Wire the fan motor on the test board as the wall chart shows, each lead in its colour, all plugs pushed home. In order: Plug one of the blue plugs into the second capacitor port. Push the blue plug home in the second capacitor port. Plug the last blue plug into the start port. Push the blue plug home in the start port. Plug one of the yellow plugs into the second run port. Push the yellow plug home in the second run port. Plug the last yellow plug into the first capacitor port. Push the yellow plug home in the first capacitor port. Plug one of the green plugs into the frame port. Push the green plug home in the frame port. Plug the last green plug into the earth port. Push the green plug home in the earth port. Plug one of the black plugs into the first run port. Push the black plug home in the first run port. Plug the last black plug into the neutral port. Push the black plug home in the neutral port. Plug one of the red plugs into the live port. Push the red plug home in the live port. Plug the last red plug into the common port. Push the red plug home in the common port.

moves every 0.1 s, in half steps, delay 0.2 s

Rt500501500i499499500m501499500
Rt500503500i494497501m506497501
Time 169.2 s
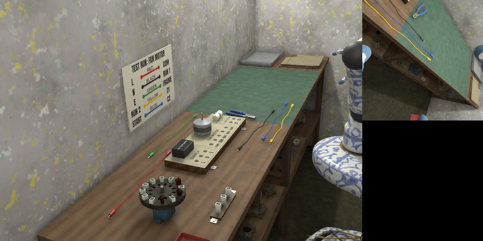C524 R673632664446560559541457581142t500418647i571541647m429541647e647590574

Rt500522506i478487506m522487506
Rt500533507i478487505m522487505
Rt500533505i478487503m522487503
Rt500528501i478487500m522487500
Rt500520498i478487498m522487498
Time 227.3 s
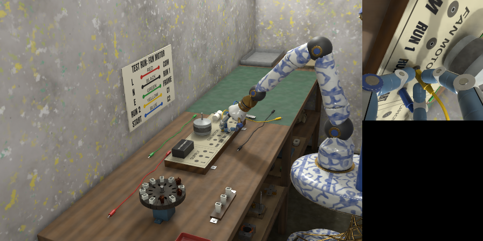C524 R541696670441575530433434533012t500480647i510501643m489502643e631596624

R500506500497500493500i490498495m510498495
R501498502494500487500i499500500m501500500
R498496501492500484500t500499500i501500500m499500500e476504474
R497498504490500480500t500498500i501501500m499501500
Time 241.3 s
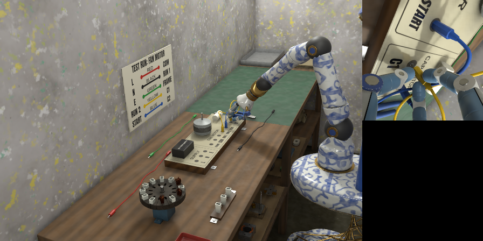C524 R553694696441575530433434533012t500479647i511503645m490500643e632597631

R498514496
hold
R498510501
hold
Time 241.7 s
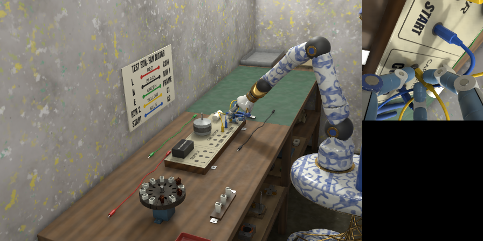C524 R553696695441575530433434533012t500479647i510503644m490501643e632597631

hold
R497502499497498495500i504506501m496507502
R498498501494498487500t500496500i514512503m486513504
R498498501491500482500i515513503m484515504
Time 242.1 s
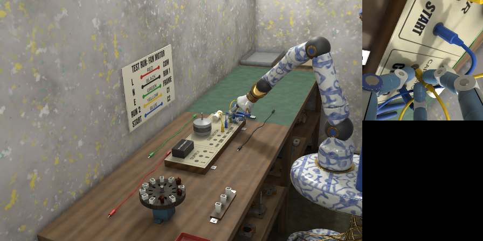C524 R553696695442576529432435533013t500479647i511504644m490502643e631598631

R499498503490502478500i513510502m485514503
R499498503488502475500i506505501m489509502
R498496505486500471500i503502501m491505502
R498496505486500467500
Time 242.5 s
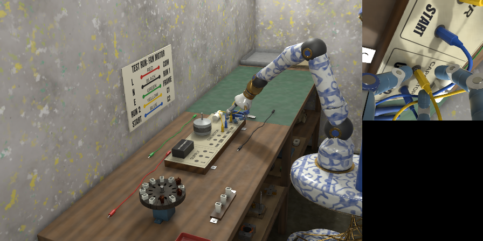C524 R553695695453585523424448538037t500475647i524515647m479516646e625599629

R496496506486502467500i502500501m492501502
R494494505484502468500i501500500m492499501
R492492506485502469500m493498501
R495494507489502477500i499501500m494498501
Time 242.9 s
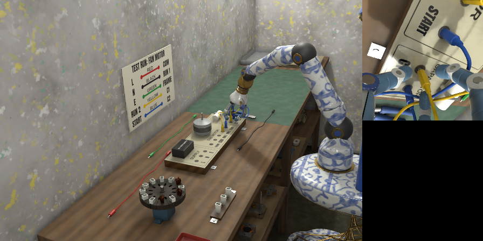C524 R553695696473596513414470542038t500475647i524513647m477517647e615604630

R498498505492502484500m495498502
Ri498502501m496499502
R499500503i498502500m497498501
R499500503500500500500i498502500m498499501
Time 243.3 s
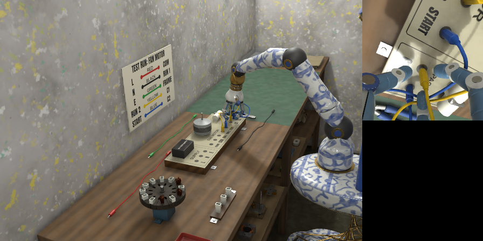C524 R552694696486599507412484544037t500475647i524512647m476514647e609608632

Ri497502500m498499501
Rm499499501
Ri497503500m499499500
hold
Rm499500500
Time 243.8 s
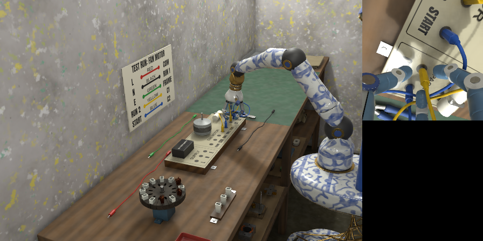C524 R552694696486599507411484544035t500475647i522512647m477512648e609608632

hold
Rm499501500
R497500504498500496500t500506500i495497500m505498500
R494502505496500491500t500512500i490494500m510495500
R492504506496500491500t500512500i490493500m511495500
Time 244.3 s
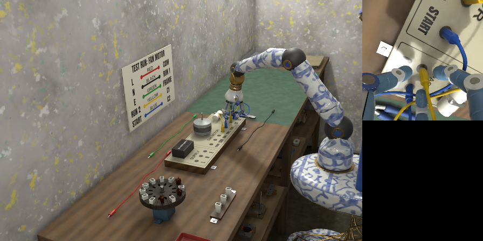C524 R552694696486599507411484544033t500475647i521513647m478512647e608608633

R495504504497502495500t500509496i489493494m511494495
Rt500503499i497498499m502499499
Rt500504498i495497498m503499499
Rt500512495i487492493m511494494
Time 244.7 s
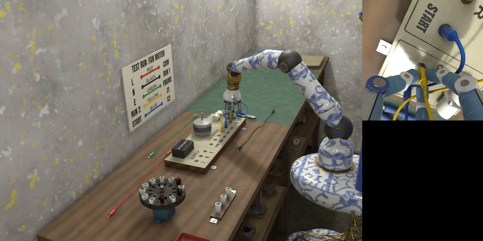C524 R551695697491599505411490545010t500486646i512507646m490505645e605611634

Rt500521488i475485482m523487484
R500502500t500524485i471483477m526485479
R500504500t500518490i478487485m519489487
R500506500t500514492i482489488m515492490
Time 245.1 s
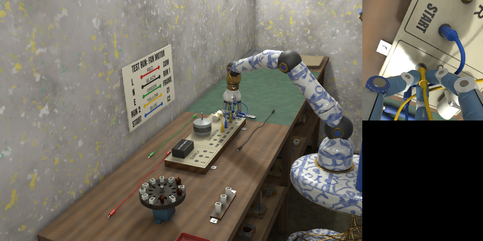C524 R551695697491599505411490545006t500488646i510506646m492505645e606611634

R500512500t500515492i481488487m516491489
R500520500t500517491i479487486m518490488
R500524500t500518490i478486484m519489486
R500526500m519489487
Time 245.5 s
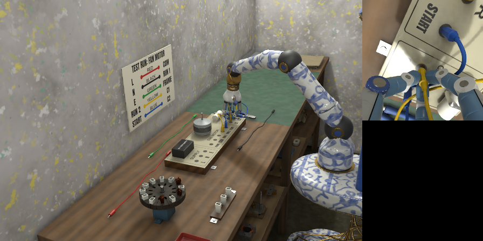C524 R551696697491599505411489545006t500489646i510507646m492505644e605611634

R498526501
hold
R498520501
Rt500519489i477486483m520489486
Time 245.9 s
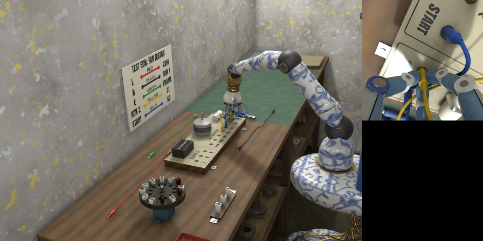C524 R552697697490599505411489545006t500489645i510507645m492505644e605611635

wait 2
R498512501t500517490i478486485m518489487
R498506501t500508495i488492492m509495494
R499500503t500496500i502500499m496502501
R499496503t500492501i507503501m491505502
R500488500503500505500t500491501i508504501m490506503
R505480497505500511500i507504501m490506502
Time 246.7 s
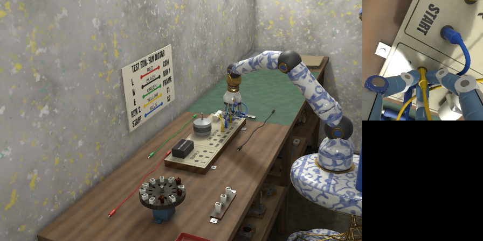C524 R551697697491599505411490545010t500486646i512507645m490505644e605611635

R520470490510498522500t500498501i503502501m493504502
R531462485513498527500t500501500m495503501
R532448484510500520500t500501500i499500500
R523436489m499501501
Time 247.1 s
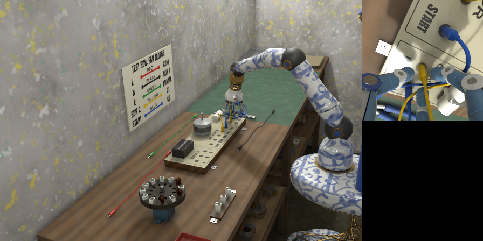C524 R554692696480597510413478543028t500479647i519511647m480511647e616603630

R520420490m502499500
R523410489m503498499
R522420490m504498499
R516440492
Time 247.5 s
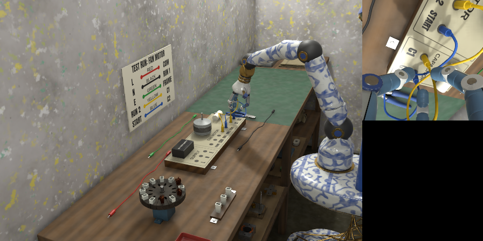C524 R559677693474596513414471542028t500480647i518511647m479512648e626598625

R511458495
R507472497
R504484498
hold
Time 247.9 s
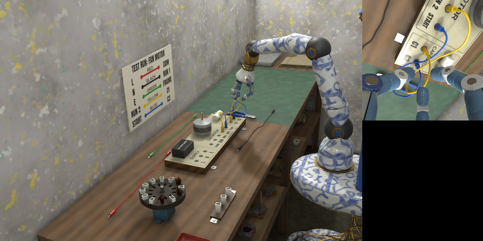C524 R562666691474596513414471542025t500480647i518511647m482510647e630596623

R500500500
hold
hold
hold
B503500500
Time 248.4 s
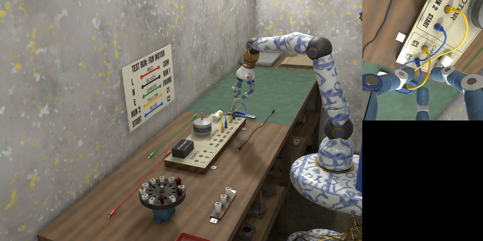C524 R563664691474596513414471542025t500480647i518511647m482510647e630596623

B511499500
B522498500
B530497500
B532497500
B529497501
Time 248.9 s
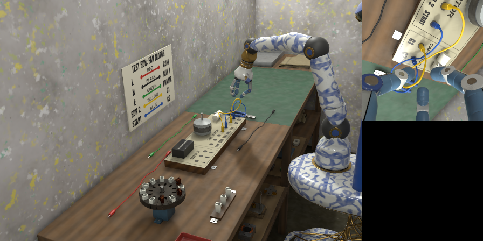C524 R557664695474596513414471542025t500480647i518511647m482510647e623596627

B522497500
B511499500
hold
hold
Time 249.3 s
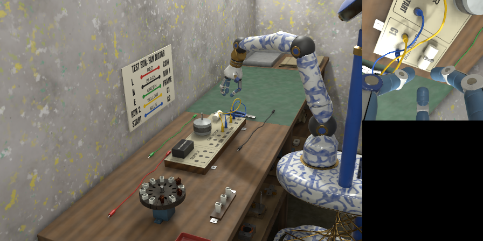C524 R548665701474596512414472542025t500480647i518511647m482510647e616596632

hold
hold
hold
hold
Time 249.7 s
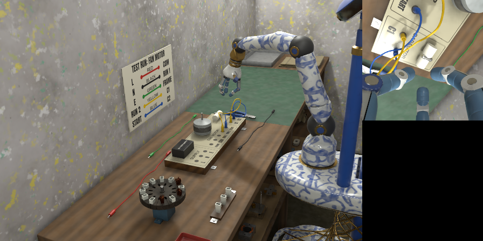C524 R548664700474596512414471542025t500480647i518511647m482510647e616596632

R489506505504492494500
R478514510506482486500
R466522516511470477500
R460526519515462471500
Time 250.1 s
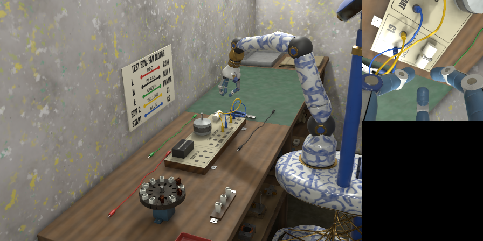C524 R546666701478597513410475536025t500480647i518511647m482510647e612597633

R456528519516458468500
R454528520516456468500
R456528519518456467500
R456528519518456467500
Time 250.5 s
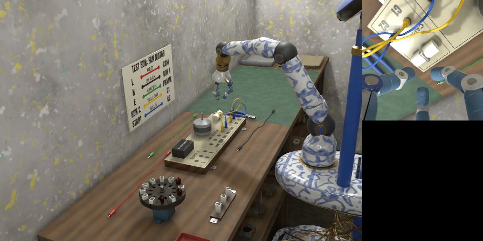C524 R537671706495598520400494506025t500480647i518511647m482510647e598605638

R456530519518458467500
R457530521518458467500
R458530518518456467500
R458530518518456467500
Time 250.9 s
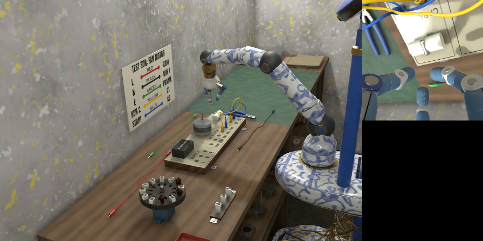C524 R528677710511594533405520475025t500480647i518511647m482510647e584615640

R458530518518456467500
R459530520518456467500
R460530519518458467500
R460532519518458467500
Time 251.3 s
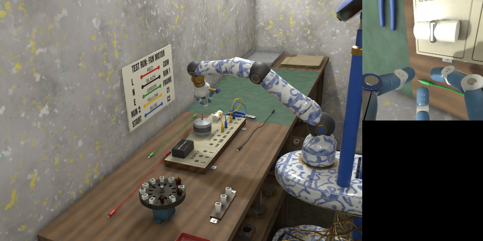C524 R520683715520585549425546451025t500480647i518511647m482510647e574625641

R459532517518456467500
R460532519518456467500
R461532521518456467500
R461534521517458470500
